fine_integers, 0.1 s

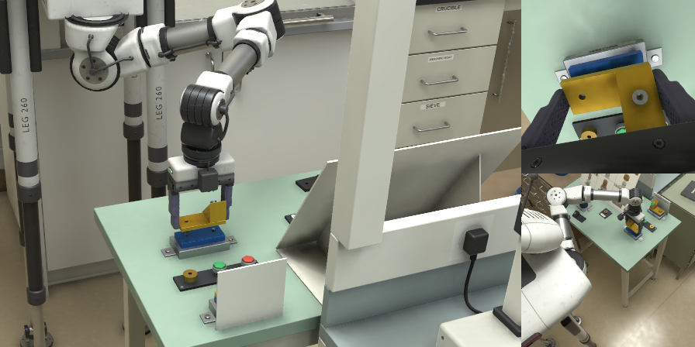R 689 101 67, 0 0 -100, -8 100 0, 86. Camera 1990 -285 908, -82 31 -48, 33 94 5
68892,10141,6737,-1198,31377,61,8558

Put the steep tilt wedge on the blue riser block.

68637,10113,5636,-1189,31086,-272,7665
